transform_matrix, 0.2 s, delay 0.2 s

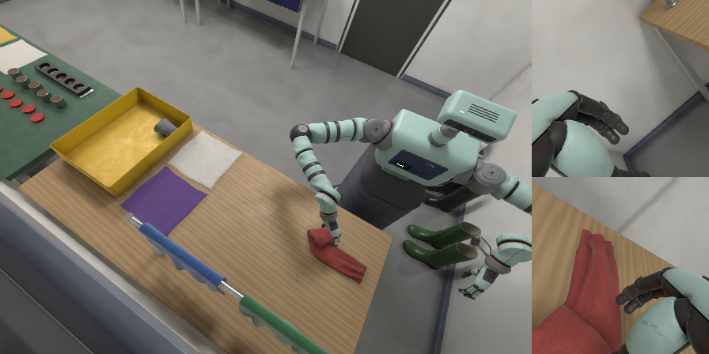R 526 -205 890, -2 -3 -100, 61 79 -4, 64, tips 13 1 105, 18 78 106, 3 78 106. L 492 269 972, 0 -1 -100, -100 0 0, 40, tips 13 -13 104, 18 -66 105, 3 -66 105. Base. Camera 968 -366 1832, -50 -17 -85, -46 88 10
right matrix: -0.794 0.608 -0.023 0.526 0.608 0.793 -0.032 -0.205 -0.001 -0.039 -0.999 0.890; gripper: 0.064; thumb: 0.013 0.001 0.105; index: 0.018 0.078 0.106; middle: 0.003 0.078 0.106
left matrix: 0.004 -1.000 -0.002 0.492 -1.000 -0.004 -0.007 0.269 0.007 0.002 -1.000 0.972; gripper: 0.040; thumb: 0.013 -0.013 0.104; index: 0.018 -0.066 0.105; middle: 0.003 -0.066 0.105
base: 0.000 0.000 0.000

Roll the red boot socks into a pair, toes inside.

right matrix: -0.783 0.622 0.003 0.523 0.622 0.783 0.009 -0.208 0.004 0.009 -1.000 0.888; gripper: 0.065
left matrix: 0.004 -1.000 -0.002 0.493 -1.000 -0.004 -0.006 0.269 0.006 0.002 -1.000 0.972
